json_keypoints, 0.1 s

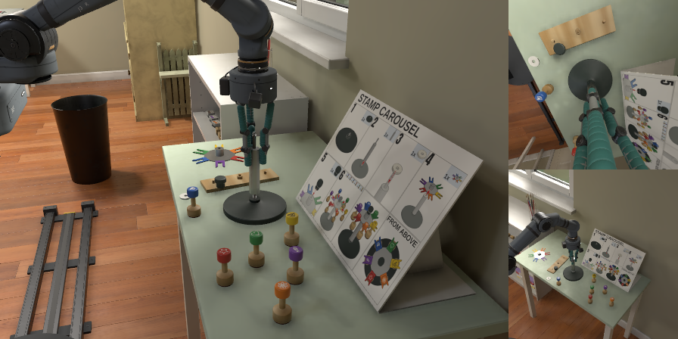R 659 -138 131, 0 -1 -100, 86 50 0, 24. Camera 406 -1123 570, 23 88 -42, 97 -25 -1
{"arm": {"points": [658.8, -137.6, 251.2, 640.2, -149.5, 131.3, 677.8, -127.5, 131.2]}}

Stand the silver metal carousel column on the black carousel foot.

{"arm": {"points": [658.7, -137.7, 247.2, 650.3, -143.5, 127.2, 667.6, -133.4, 127.2]}}
